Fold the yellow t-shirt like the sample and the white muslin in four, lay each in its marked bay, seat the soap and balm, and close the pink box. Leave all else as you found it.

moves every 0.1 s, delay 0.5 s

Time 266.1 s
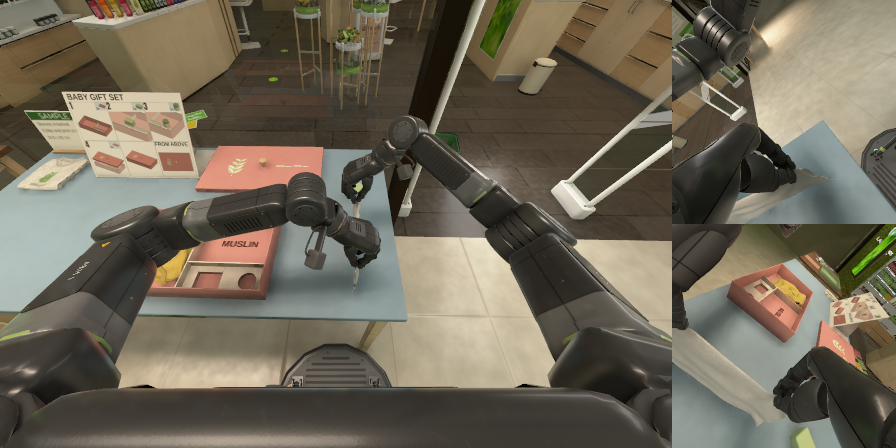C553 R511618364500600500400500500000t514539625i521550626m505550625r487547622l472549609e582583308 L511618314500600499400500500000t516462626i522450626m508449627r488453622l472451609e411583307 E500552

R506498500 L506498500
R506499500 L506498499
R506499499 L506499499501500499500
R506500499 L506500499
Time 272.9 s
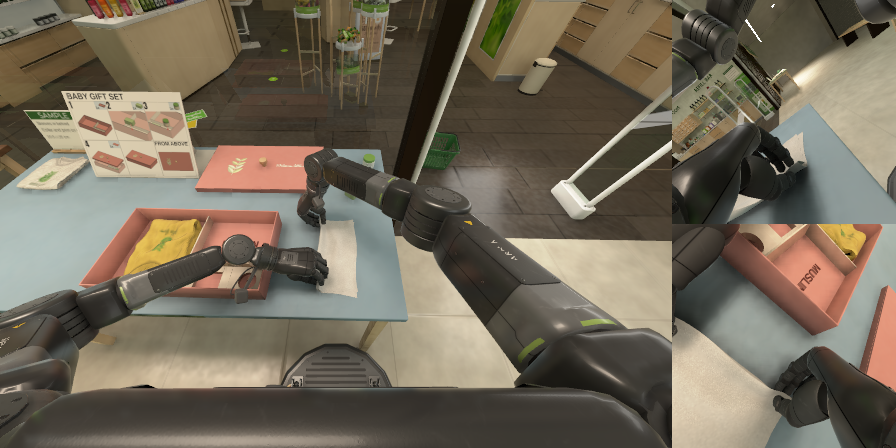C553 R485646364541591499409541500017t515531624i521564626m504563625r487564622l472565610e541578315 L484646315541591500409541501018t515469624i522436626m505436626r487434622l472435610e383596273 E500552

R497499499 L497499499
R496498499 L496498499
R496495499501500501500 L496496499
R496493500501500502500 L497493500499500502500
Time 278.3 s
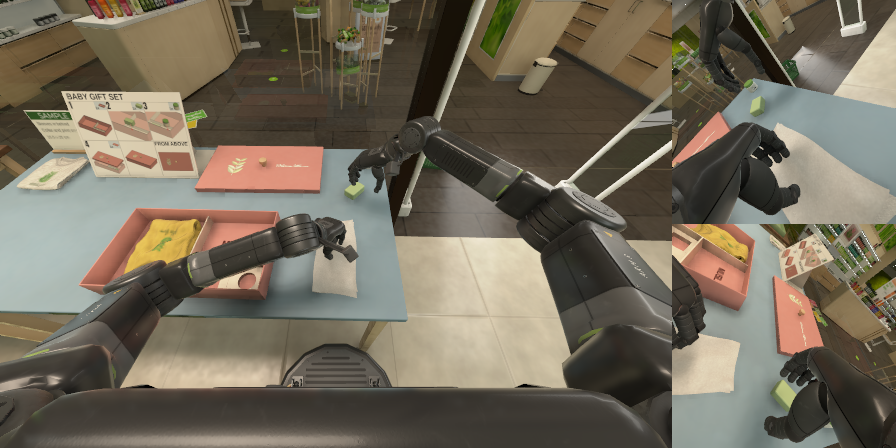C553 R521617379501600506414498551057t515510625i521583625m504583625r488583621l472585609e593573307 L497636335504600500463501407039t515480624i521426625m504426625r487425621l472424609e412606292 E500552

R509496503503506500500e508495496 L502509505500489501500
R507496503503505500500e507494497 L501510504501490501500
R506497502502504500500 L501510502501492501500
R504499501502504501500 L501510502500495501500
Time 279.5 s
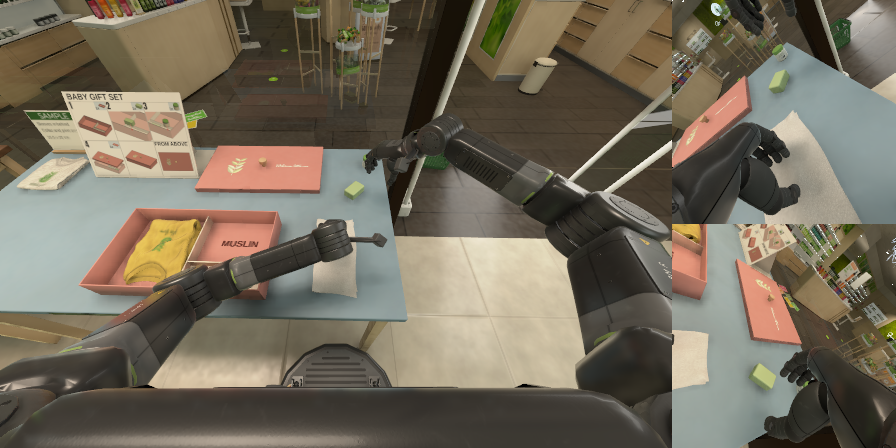C553 R531613384500599513427491567057t515510625i521583625m504583625r488583621l472585609e599571303 L499644340500600500500500400039t515480624i521426625m504426625r487425621l472424609e424611292 E500552

hold
hold
hold
hold
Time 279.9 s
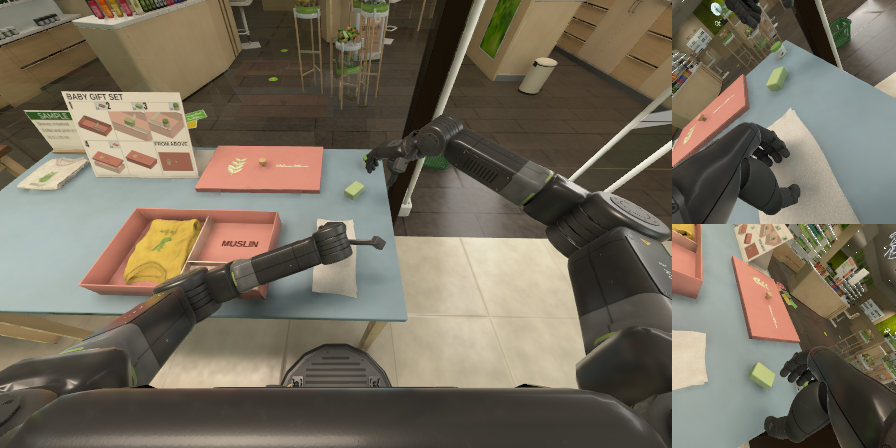C553 R531613384500599514429491570057t515510625i521583625m504583625r488583621l472585609e600571303 L499647341500600500500500400039t515480624i521426625m504426625r487425621l472424609e424612291 E500552

hold
R499500499 L499501500
L498501500
hold
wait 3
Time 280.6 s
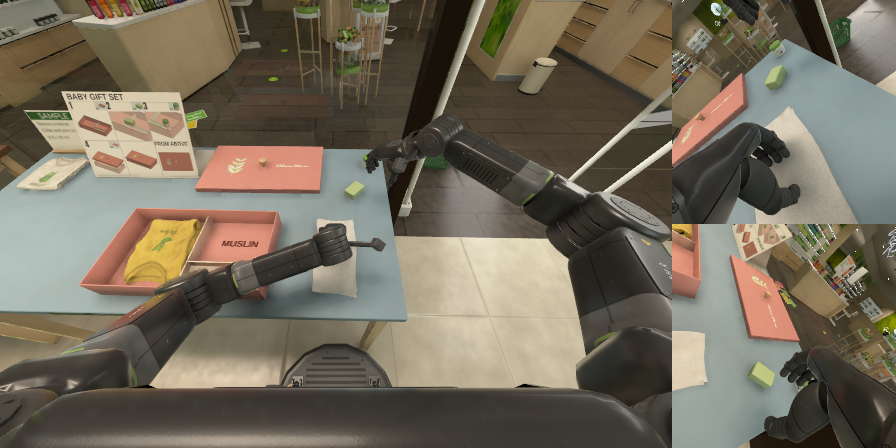C553 R531613384500599513430491570057t515510625i521583625m504583625r488583621l472585609e600571303 L499648341500600500500500400039t515480624i521426625m504426625r487425621l472424609e424612290 E500552

R499501500 L500503499
L500505499
L500506499
L499506500
L499506499
L499507499
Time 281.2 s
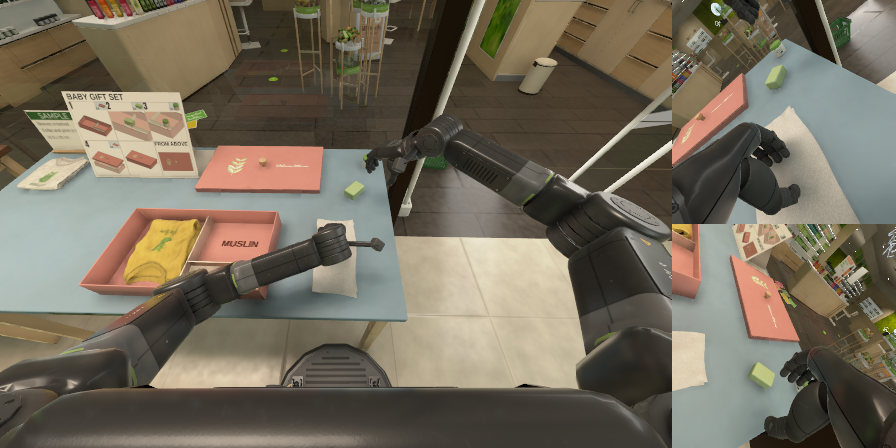C553 R531613384500599513430491570057t515510625i521583625m504583625r488583621l472585609e600571303 L499649341500600501500501400039t515480624i521426625m504426625r487425621l472424609e424612290 E500552

L499506499i500499500
Lm499499500
hold
hold
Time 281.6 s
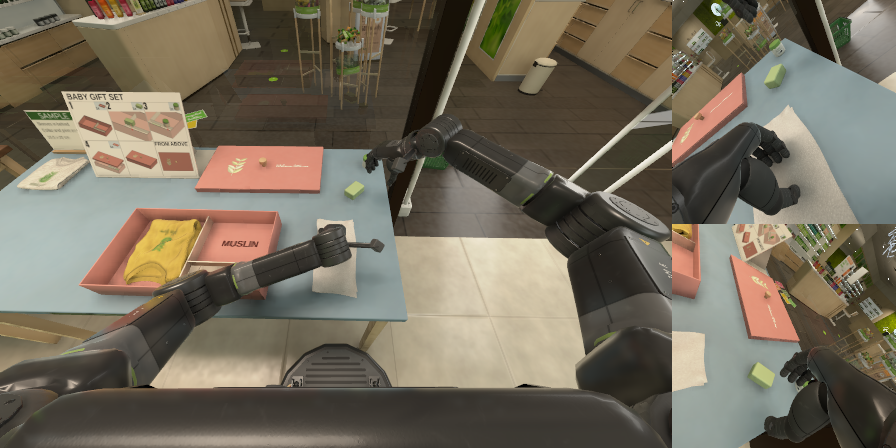C553 R531613384500599513430491570057t515510625i521583625m504583625r488583621l472585609e599571303 L499650341500600501500501400039t515481624i521427625m504427625r487425621l472424609e424612290 E500552

L499505499m500498501
hold
Li501499501
hold
Li501498501
hold
Lt501497500i500503500m500502500r500503500l500503500
Lt500495500i500506500m500505500r500505500l500506500
Li500506500m500505500r500505500
Lt500496500i500507500m500505500r500505500l500505500
Lt500496500i500507500m500505500r500505500l500505500
Lt500496500i500507499m500505500r500505500l500505500
Lt500495500i500508499m500505500r500505500l501505500
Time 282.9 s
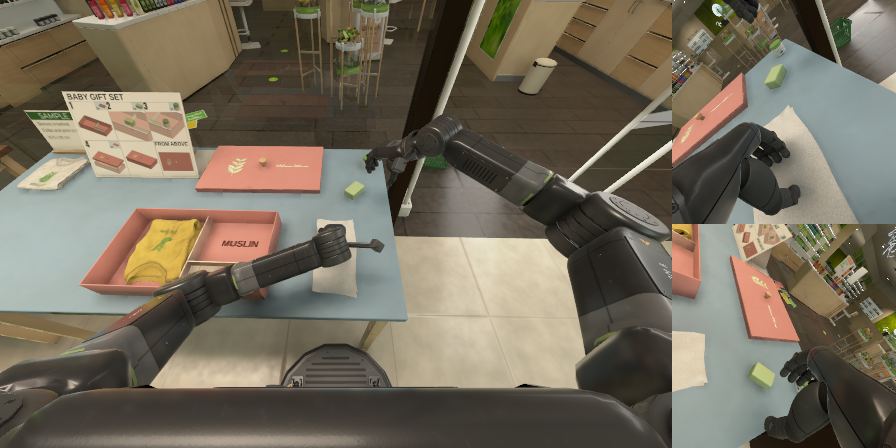C553 R531613384500599513430491570057t515510625i521583625m504583625r488583621l472585609e599571303 L499650341500600501500501400039t515480624i521427626m504426625r487426621l472424609e424612290 E500552

L499506498t500495500i500507499m500505500r500505500l501505500
Lt500495500m500505500r500505500l500505500
Lt501494500i500505500m500505500r500505500l500505500
Lt501493500i500504500m500505500r500505500l500505500
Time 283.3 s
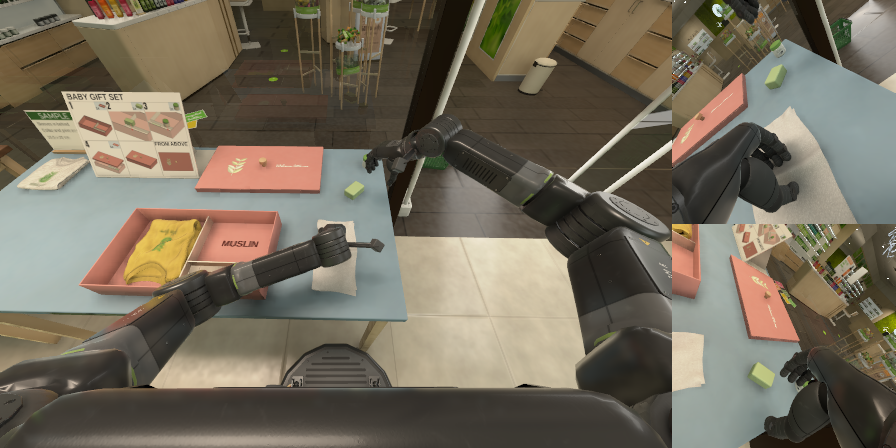C553 R531613384500599513430491570057t515510625i521583625m504583625r488583621l472585609e599571303 L499649341501600501500501400027t515475624i521434626m504434625r487434621l472433609e424612290 E500552

Lt501492499i500505500m500505500r500505500l500505500
Lt501497499i500505500m500506500r500505500l500505500
L499505499i500506500m500506500r500505500l500505500
L499505498i500506500m500506500r500505500l500505500
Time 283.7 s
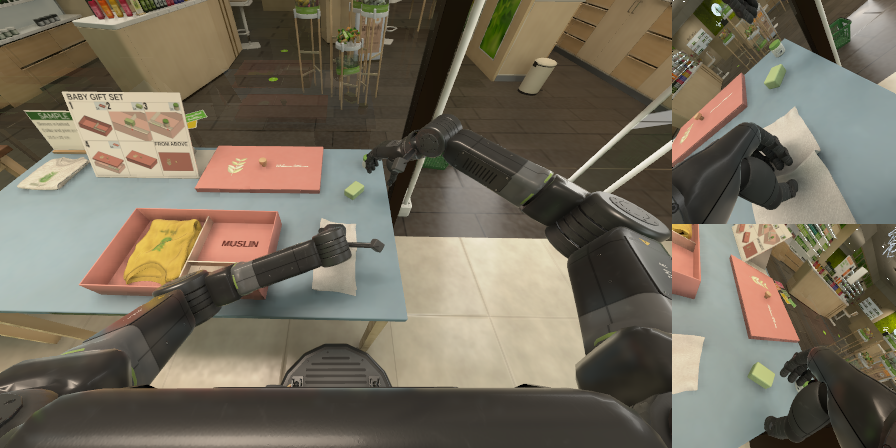C553 R531613384500599513430491570057t515510625i521583625m504583625r488583621l472585609e599571303 L499650341500600501500501400018t514473625i521441625m504439625r487439622l473438609e424612290 E500552

Li500506499m500506500r500505500l500505500
L499506498t500494499m500501499r500505500
Lt501482495i499509497m501503498
Lt503471489i498513494m501505497
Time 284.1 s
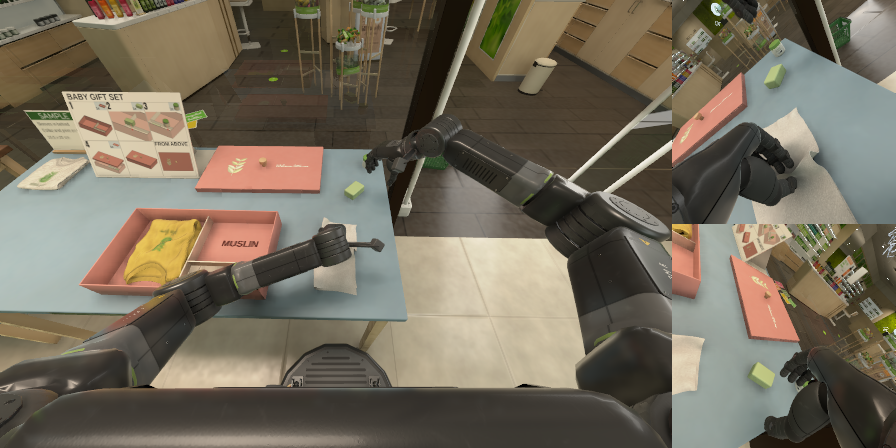C553 R531613384500599513430491570057t515510625i521583625m504583625r488583621l472585609e599571303 L499650341500600501500501400007t515469624i521446626m504446626r487446622l472445609e424612290 E500552

Lt504469487i498515493m501507497
Lm500508496
Lt504469486i498516492m500509496
hold
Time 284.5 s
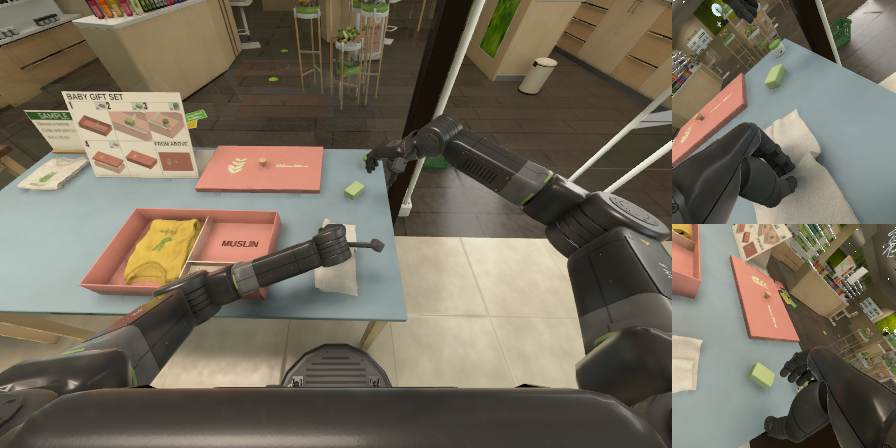C553 R531613384500599513430491570057t515510625i521583625m504583625r488583621l472585609e599571303 L499650341500600501500501400001t515468624i521453625m504451625r487452622l472451609e424612290 E500552

Lt504468486i499517492
hold
hold
L498503499m501509496
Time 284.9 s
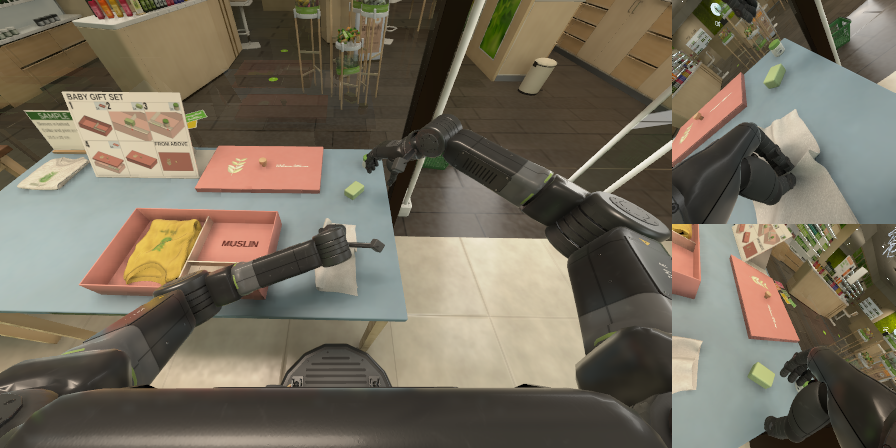C553 R531613384500599513430491570057t515510625i521583625m504583625r488583621l472585609e599571303 L499650341500600501500501400000t515466624i520453625m504452625r487453622l472451609e424612290 E500552

L498500499
L498497499
L499494499t504468486
L500491500
L500489500
L500488500
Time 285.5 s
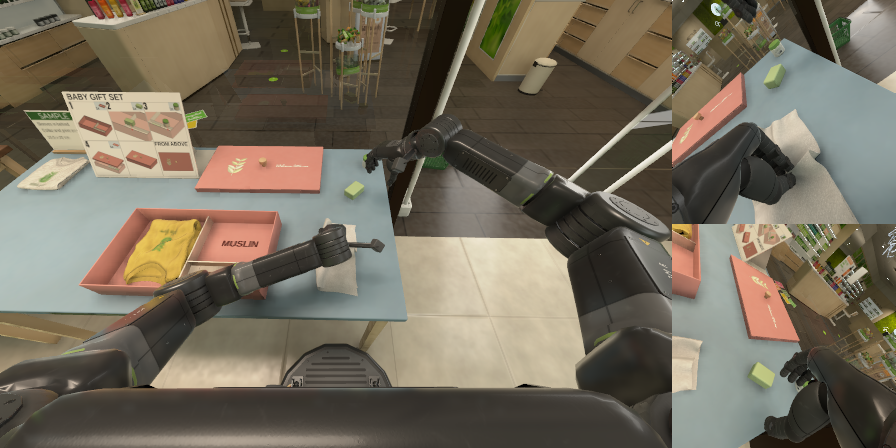C553 R531613384500599513430491570057t515510625i521583625m504583625r488583621l472585609e599571303 L499650341500600501500501400000t515465624i520452625m503452625r487453622l472451609e424612290 E500552

L499488499
L500488499t504468485
L499489499
L500489500
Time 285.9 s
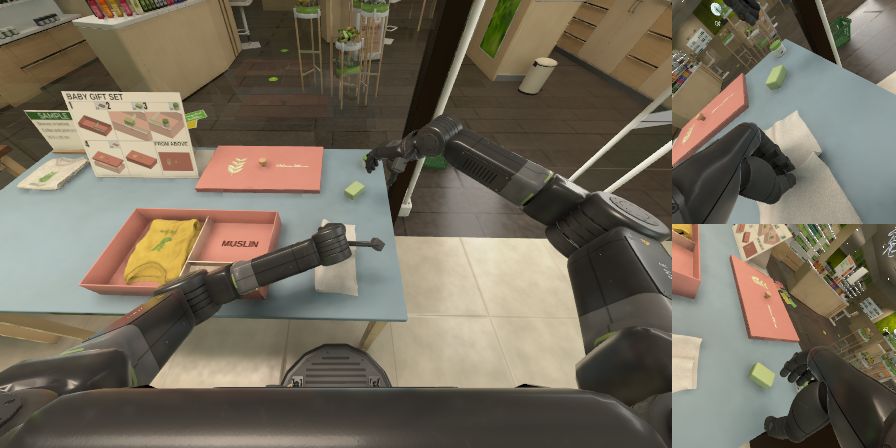C553 R531613384500599513430491570057t515510625i521583625m504583625r488583621l472585609e599571303 L499648341500600500500500400000t515465624i520452625m502452625r487453622l472451609e424612290 E500552

L500490500
L500490499499500501500
L499491499
L500492500
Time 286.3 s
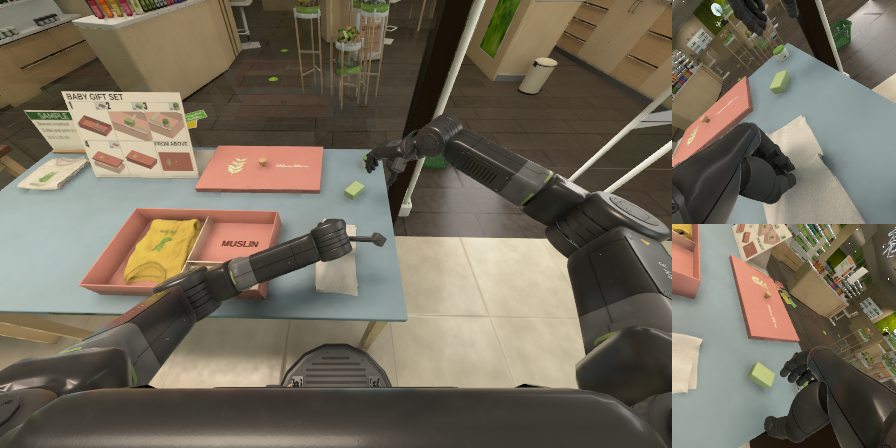C553 R531613384500599513430491570057t515510625i521583625m504583625r488583621l472585609e599571303 L499643341500600501500501400000t515465624i520452625m502452625r487453622l472451609e424611292 E500552

L500494499
hold
hold
hold
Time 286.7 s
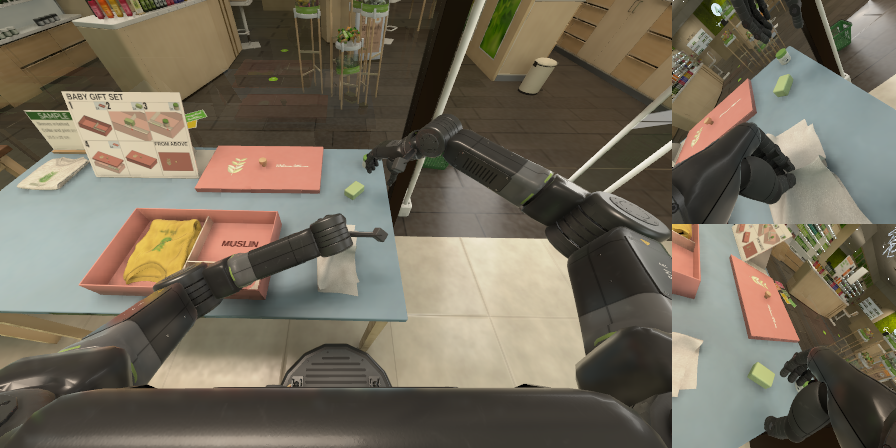C553 R531613384500599513430491570057t515510625i521583625m504583625r488583621l472585609e599571303 L499638341500600500500500400000t515465624i520452625m502452625r487453622l472451609e425610293 E500552

hold
L499503500
L499505500
L499507500
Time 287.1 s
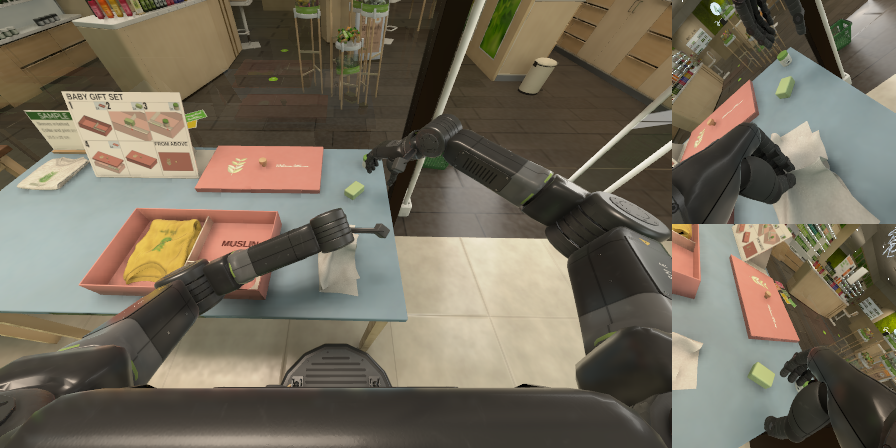C553 R531613384500599513430491570057t515510625i521583625m504583625r488583621l472585609e599571303 L499635340499600500500500400000t515465624i520452625m502452625r487453622l472451609e426609294 E500552

L500508499
L500509499501500499500e497500499
L500510499
L500510500
L500510500
L500510500
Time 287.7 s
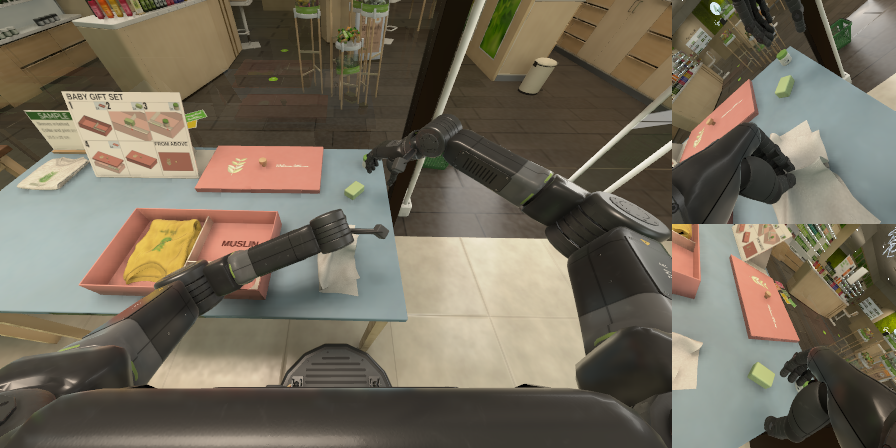C553 R531613384500599513430491570057t515510625i521583625m504583625r488583621l472585609e599571303 L499637341499600500500500400000t515465624i520452625m502452625r487453622l472451609e426609294 E500552

L500510499
L500511499
L499510499
L499509500
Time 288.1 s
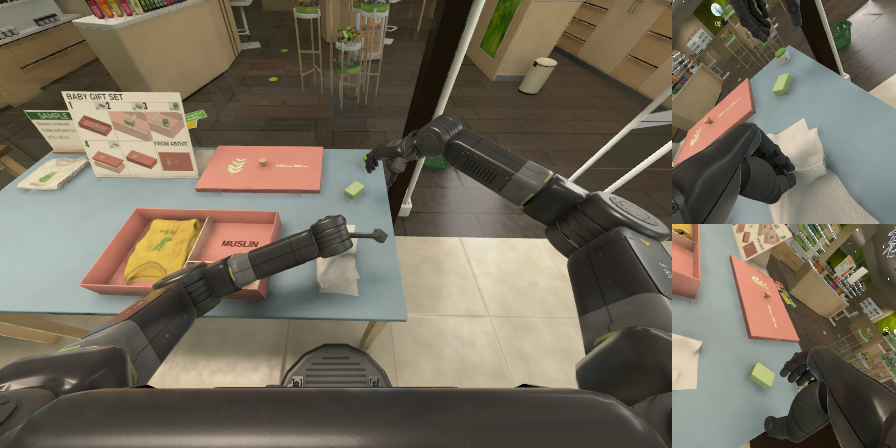C553 R531613384500599513430491570057t515510625i521583625m504583625r488583621l472585609e600571303 L499640341500600500500500400000t515465624i520452625m502452625r487453622l472451609e425610293 E500552

L500508500
L500507500
L500506499
L500504499
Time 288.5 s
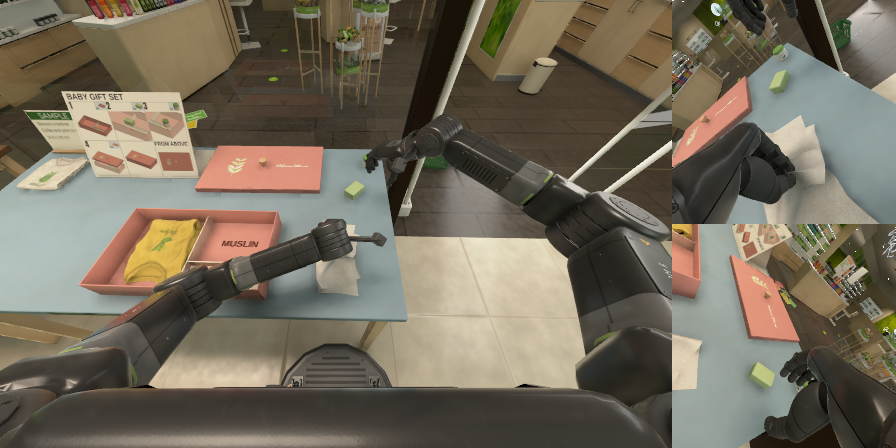C553 R531613384500599513430491570057t515510625i521583625m504583625r488583621l472585609e599571303 L499644341500600500500500400000t515465624i520452625m502452625r487453622l472451609e425611291 E500552

hold
L500501500
hold
hold
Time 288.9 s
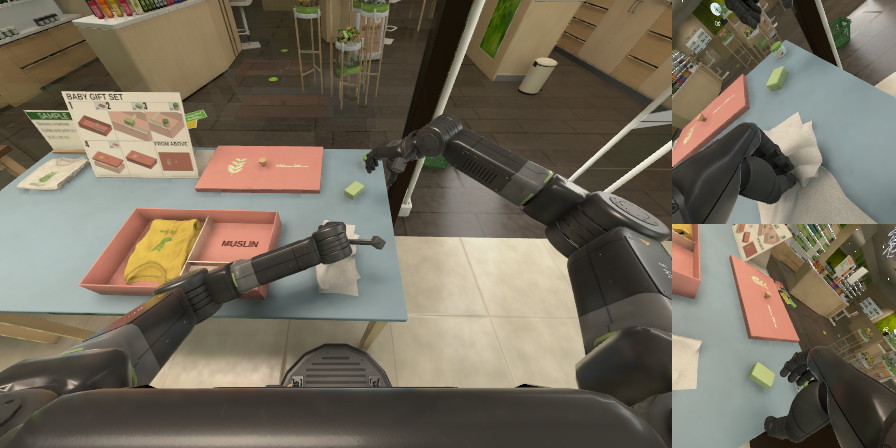C553 R531613384500599513430491570057t515510625i521583625m504583625r488583621l472585609e599571303 L499647341500600500500500400000t515465624i520452625m502452625r487453622l472451609e425612290 E500552

hold
Rt500506500i500494500m500494500r500494500l500494500 Lt503471488i499514493m503507496r500498500l500498500
R499501498t500512500i500489500m500489500r500489500l500489500 Lt502486495i500501499m502497499r500493500l499492501
R499502497500499500500t500512500i500488500m500488500r500488500l500488500 Lt500504499i501487501m501485500r500483500l499482501
Rt500511500i500488500m500488500r500488500l500488500 Lt500511500i500483501m500482500r499481500l500480500
R499503497499498500500t500511500i500487500m500487500r500489500l500488500 Lt499515501i500481500m500484500r500487500l501488499
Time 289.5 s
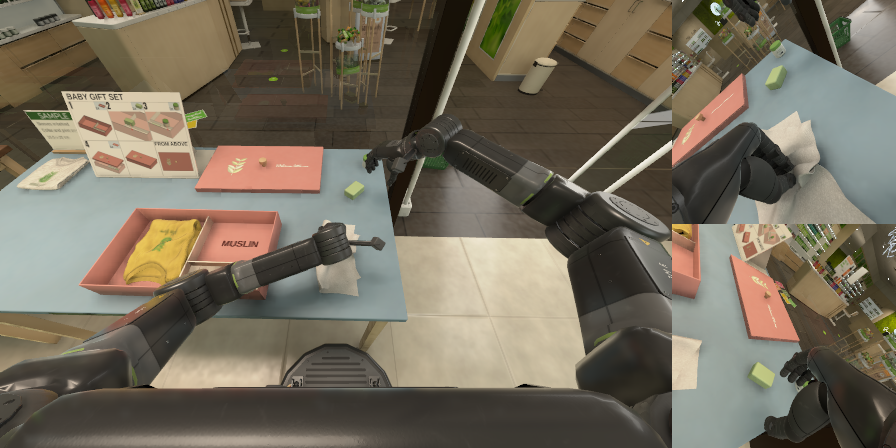C553 R531613384500599513430491570057t515510625i521583625m504583625r488583621l472585609e599571303 L499648341500600500500500400000t515465624i520452625m502452625r487453622l472451609e425612290 E500552

R499503496499498500500t500511500i500492500m500492500r500489500l500490500 L499500499t500509501i500489500r501492500l501494499
R498504495499497500500t500505500i500494500m500494500r500496500 L499499499i500496500m500497500
R497505494499495500500t500505500i500497500r500496500 L499498499
R495507494499493499500t500507498i500495499m500497499 L500498499t500499500
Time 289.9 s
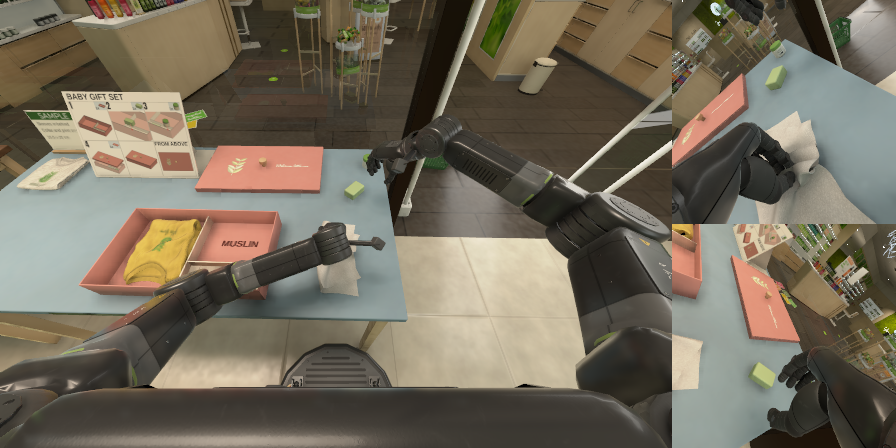C553 R531613383500599513429491570034t515522625i521571626m504571626r488572621l472573609e600571303 L499648341500600500500500400005t515464623i521445625m504443625r487442622l471438610e425612290 E500552

R494508493499492499500t500503500i500499500m500499500 L500497499
R493509492499491499500 L500494499
R492510491499490499500i500501500 L500491499
R491511490499490499500t500499500 L500489499
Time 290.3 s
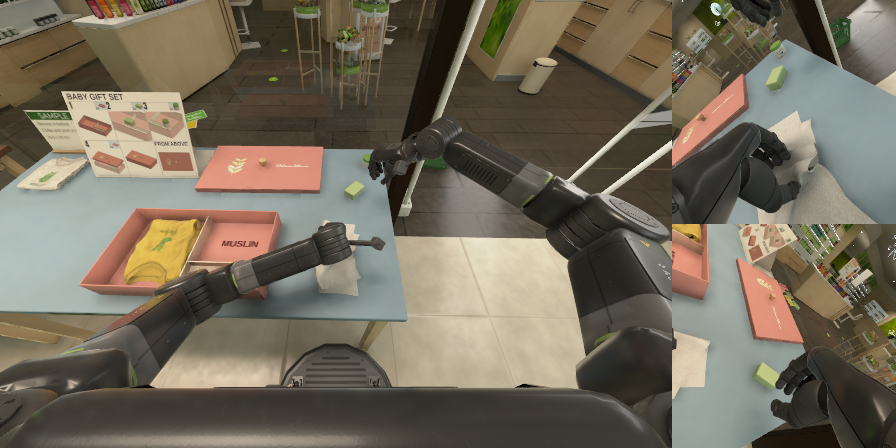C553 R530615381500599512426492567012t515532625i521560626m504560626r488561621l472562609e600572302 L499647341500600500500500400030t515476624i521431626m504431625r488430622l472429609e424612290 E500552

R491512490498489499500 L501488499500501499500
R491512489498488499500 L501488498
R491511489498488499500 L501487497500502500500
R490512487498487499500 L502486496500504500500
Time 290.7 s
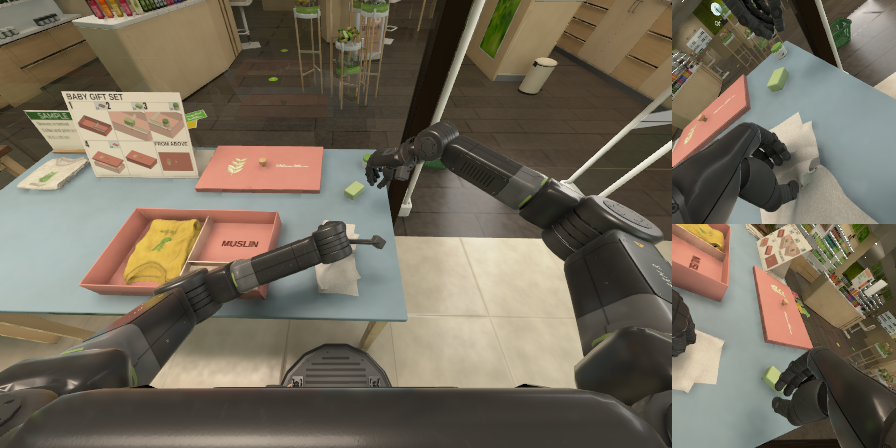C553 R528617379500599511419494559008t515535625i521558626m504559626r488559621l472561609e599573302 L499645341500600500500500400029t515475624i521431626m504431625r488430622l472429609e425612291 E500552

R490511488498488499500 L502487495500504500500e498493507
R493508491498492499500 L501492496500503500500
hold
L500500499
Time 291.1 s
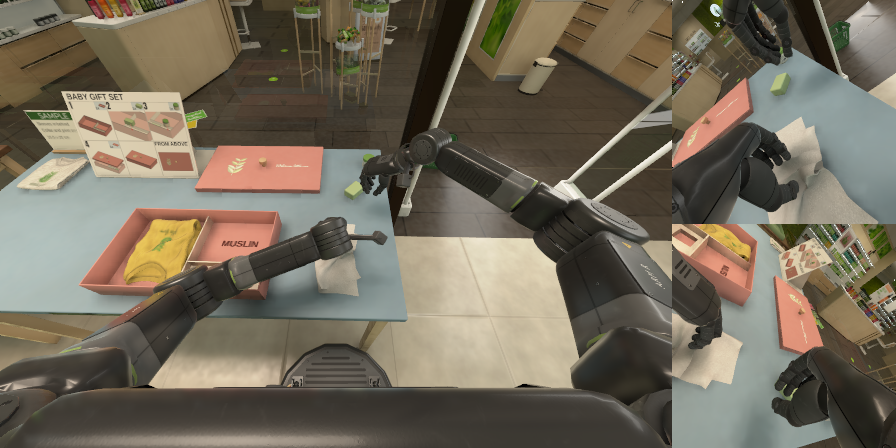C553 R525622375500600508411496546008t515535625i521558625m504559626r488559621l472561609e597575303 L500641340501600500499500400029t515475624i521431626m504431625r488430622l472429609e425611292 E500552

L500500500
hold
hold
R498503496499498500500 L502501496500502500500t500498500i500504500m500503500r500503500l500503500
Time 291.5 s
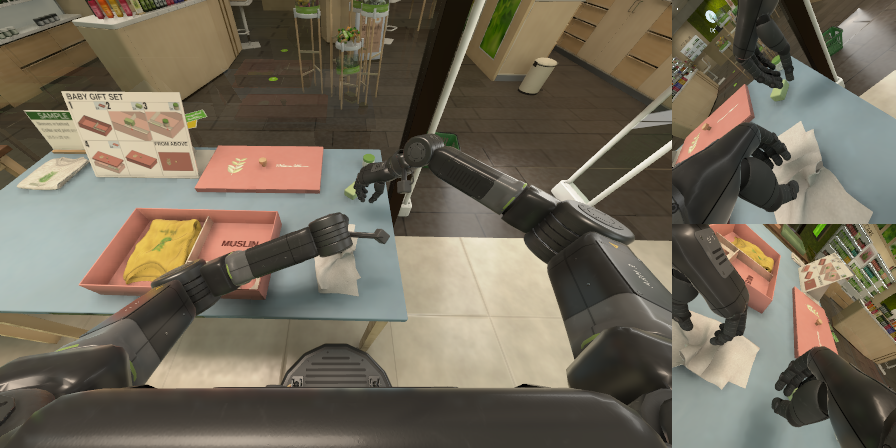C553 R521625371500600505406498533008t515535625i521558625m504559626r488559621l472561609e595577304 L500636339501600500494500400029t515475624i521431626m504431625r488430622l472429609e424608294 E500552

R496506492499495500500 L504501492500503500500t500492500i500507500m500508500r500509500l500505500
R493508488499493500500 L506502489500504500500t500490500r500507500l500505500
R493508487499492500500 L506502489500504500500t500496500i500507500m500505500r500505500l501505500
R492510487498492500500 L506503488500505501500t500496500m500504500r500504500l501505500
R492511487498492500500 L507503487500506501500t500494498i500505498m500502499l500504500
R492512486498492499500 L507503487500506500500t500499500i500501499m500502500l500502500
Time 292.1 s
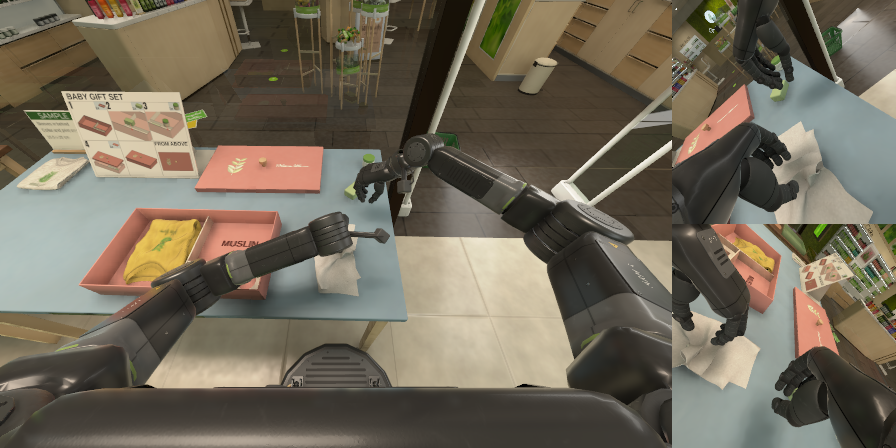C553 R521626370500600505405498532008t515535625i521558625m504559626r488559621l472561609e594578304 L501636338501600500493500400026t515474624i521433626m504432625r488432622l472430609e424609294 E500552

R492512486498492499500 L507504488500506500500t500496499i500503499m500502500l500501500
R492513486498492500500 L507505488500505500500t501490497i500506499m500503499
R493514487499492500500e497504500 L507506488500505500500t500501501i500499501m500501500
R494515488500493500500e497504500 L507506489500505500500m500499500
